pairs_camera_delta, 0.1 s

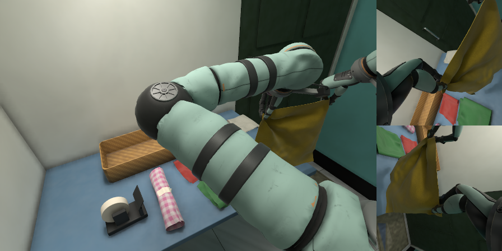R 424 -73 600, 30 59 75, -79 -28 54, 0, tips 13 35 106, 18 41 105, 4 40 106. L 227 -34 580, -6 80 59, -6 59 -81, 0, tips 13 -31 105, 17 -41 105, 3 -39 106. Base. Camera 1370, -8 -83 -56

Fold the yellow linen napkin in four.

R: position x=+4 y=+7 z=+6 thumb thumb_x=+3 thumb_y=+26 thumb_z=-11 index index_x=-3 index_y=-16 index_z=-7 middle middle_x=+0 middle_y=-8 middle_z=-4 | L: position x=+3 y=+10 z=+9 thumb thumb_x=+3 thumb_y=-25 thumb_z=-11 index index_x=-1 index_y=+16 index_z=-8 middle middle_x=+1 middle_y=+9 middle_z=-6 | base forward=+0 left=+0 turn_left=+0.0
